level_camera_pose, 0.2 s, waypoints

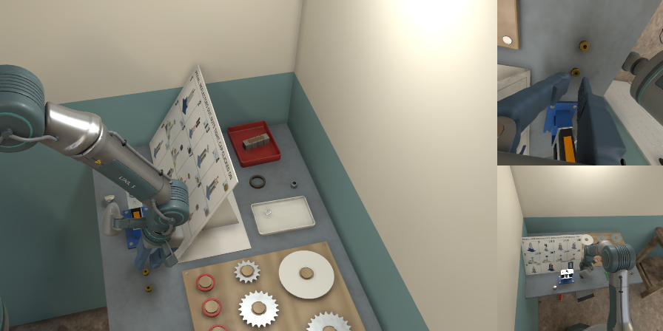R -206 1111 714, -34 94 3, -91 -31 -27, 18. Base. Camera 1145, 3 73 68, 100 -4 0
R448778428466594503409469473018 B500500500

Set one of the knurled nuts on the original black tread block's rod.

R448779429467594503409469473018
